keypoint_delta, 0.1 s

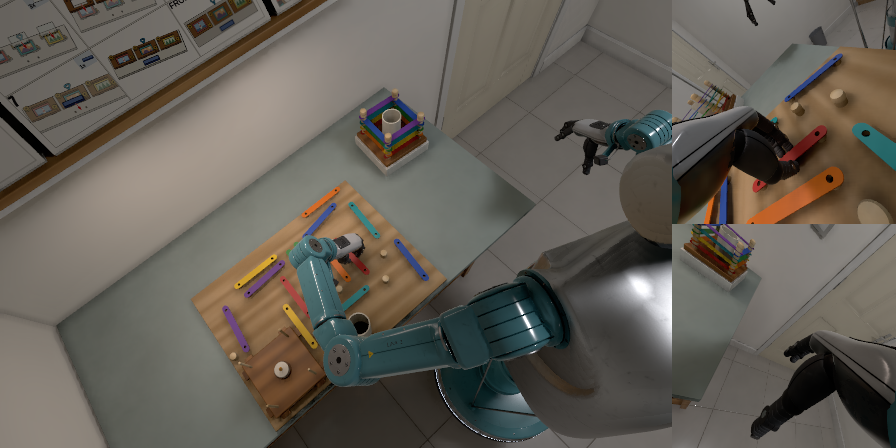R 514 901 611, 0 100 0, -31 0 95, 96, tips 15 -12 123, 21 106 124, 4 106 125. L -77 1044 405, 2 100 3, -75 4 -66, 15, tips 15 -32 124, 21 -62 125, 4 -62 125. Base. Camera 1070, -11 89 44, 99 12 0

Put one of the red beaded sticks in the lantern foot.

R500500500500500500500499500 L499493499513500512491500493t500496499i500503499m500502499
